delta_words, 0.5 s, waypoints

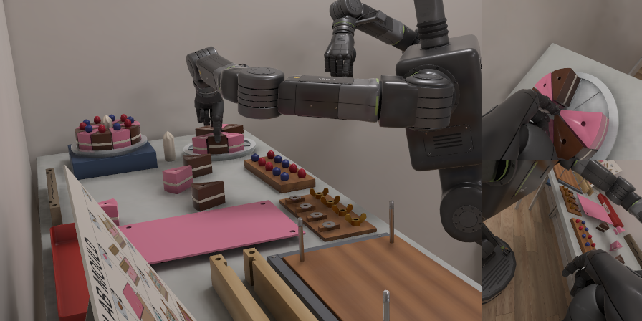R 270 324 1818, 0 100 0, -32 0 -95, 51, tips 15 1 125, 15 92 126, 6 43 74, -10 40 66, -21 39 59. L -90 419 1705, 0 100 -10, 0 -10 -100, 42, tips 15 -10 124, 15 -88 126, 6 -45 63, -10 -42 56, -22 -42 51. Base. Camera 1337, -2 28 96, 100 7 0

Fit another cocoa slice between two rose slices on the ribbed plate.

R near 1 close 1t500500500i500499500m500500500r500500499l500500500 L down 3 near 4 tipaway 5 close 15t501489499i501511500m500500500r500500500l501500500 B500500500
